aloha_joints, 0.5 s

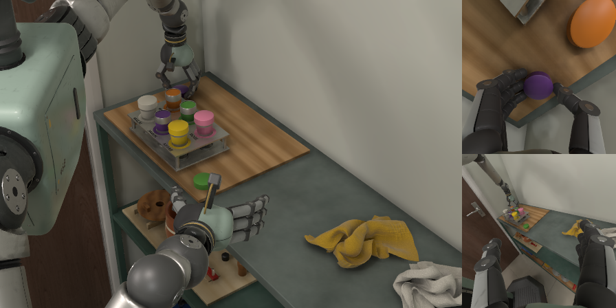R joints 14 40 0 140 -72 10 166, 386 -43 318, 15 94 -30, 97 -19 -13, 126, tips 0 -75 145, 23 74 147, 0 74 147, -23 74 147. L joints 121 68 134 62 22 37 110, 205 822 28, 1 0 -100, -99 16 0, 45, tips 0 31 145, 23 -28 147, 0 -32 147, -23 -28 146. Torso joints 807. Base. Camera 481 -1030 1122, -6 81 -58, 100 6 -2
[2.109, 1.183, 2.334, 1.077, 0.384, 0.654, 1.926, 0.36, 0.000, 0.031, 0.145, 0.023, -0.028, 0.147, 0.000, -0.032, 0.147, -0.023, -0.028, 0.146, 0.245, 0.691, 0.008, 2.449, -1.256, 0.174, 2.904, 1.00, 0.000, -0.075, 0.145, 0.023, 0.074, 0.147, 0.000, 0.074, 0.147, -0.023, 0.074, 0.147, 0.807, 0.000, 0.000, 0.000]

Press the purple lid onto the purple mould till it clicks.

[2.110, 1.182, 2.334, 1.078, 0.385, 0.654, 1.926, 0.22, 0.000, 0.001, 0.134, 0.023, -0.013, 0.143, 0.000, -0.011, 0.141, -0.023, -0.013, 0.142, 0.245, 0.691, 0.008, 2.449, -1.255, 0.174, 2.904, 1.00, 0.000, -0.075, 0.145, 0.023, 0.074, 0.147, 0.000, 0.074, 0.147, -0.023, 0.074, 0.147, 0.807, 0.000, 0.000, 0.000]
